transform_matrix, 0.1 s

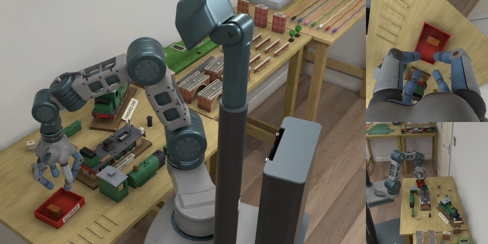R 478 36 107, 1 0 -100, 87 -50 1, 50, tips 0 -34 158, 34 0 157, 0 34 157, -34 0 158. Base. Camera -258 888 1121, 30 -74 -60, -93 -37 -1
matrix: 0.499 0.867 0.009 0.478 0.867 -0.499 0.002 0.036 0.007 0.007 -1.000 0.107; gripper: 0.050; thumb: 0.000 -0.034 0.158; index: 0.034 0.000 0.157; middle: 0.000 0.034 0.157; ring: -0.034 0.000 0.158
base: 0.000 0.000 0.000

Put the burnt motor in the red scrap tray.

matrix: 0.242 0.970 0.000 0.470 0.970 -0.242 0.000 -0.014 0.000 0.000 -1.000 0.124; thumb: 0.000 -0.035 0.158; index: 0.035 0.000 0.157
